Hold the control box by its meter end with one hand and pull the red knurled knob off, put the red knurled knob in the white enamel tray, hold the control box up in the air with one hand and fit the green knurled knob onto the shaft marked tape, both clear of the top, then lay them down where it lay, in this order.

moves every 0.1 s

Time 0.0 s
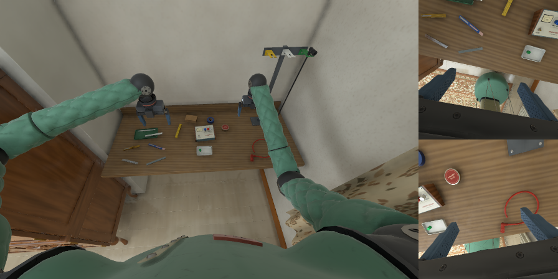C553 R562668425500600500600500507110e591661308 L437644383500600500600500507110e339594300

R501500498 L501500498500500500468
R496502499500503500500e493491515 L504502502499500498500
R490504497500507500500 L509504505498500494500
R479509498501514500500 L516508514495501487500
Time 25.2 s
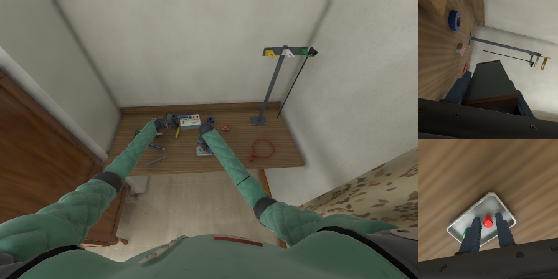C553 R498723395500600500592500461026e566676284 L467692437598500519500400499058e399653302

hold
R501498499 L499500499
R501495499
R500490499
R499486499
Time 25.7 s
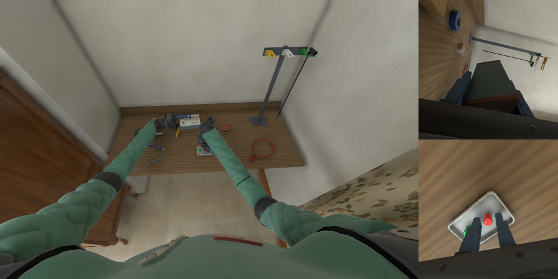C553 R498722395500600500592500461026e566676284 L466692437598500519500400499058e399653302

R494487500
R488489501
R482493501
R479496501500500500496
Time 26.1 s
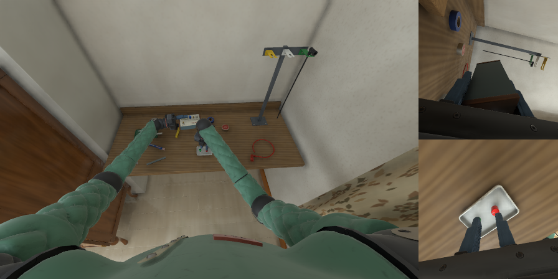C553 R494716396500600500592500461026e562675287 L466692437598500519500400499058e399653302

R483499500
R490500500
R495500500
hold
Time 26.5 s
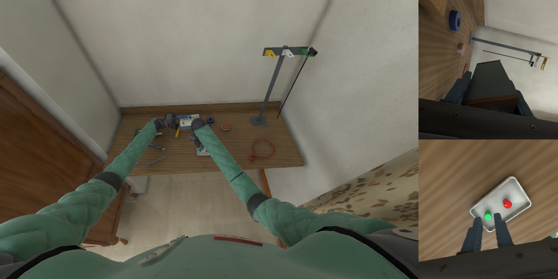C553 R487716396500600500592500461022e558675288 L467692437598500519500400499058e399653302

L501499499
hold
R501500499
L500499500
hold
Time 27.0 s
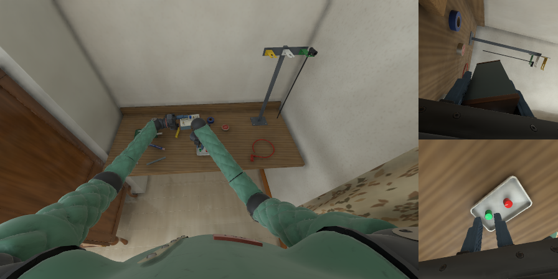C553 R487716396500600500592500461022e558675288 L467692437598500519500400499058e399653302

hold
hold
R501502499
R501504499
R501507499
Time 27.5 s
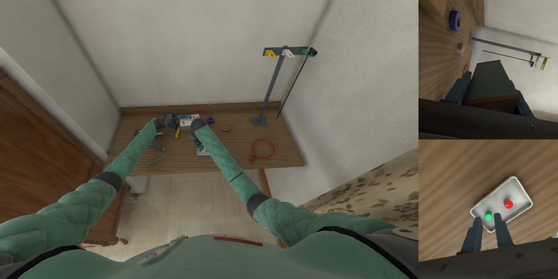C553 R487717396500600500592500461022e558675288 L467692437598500519500400499058e399653302

R501509499
R501510498
R501509498 L500499499
R501506499
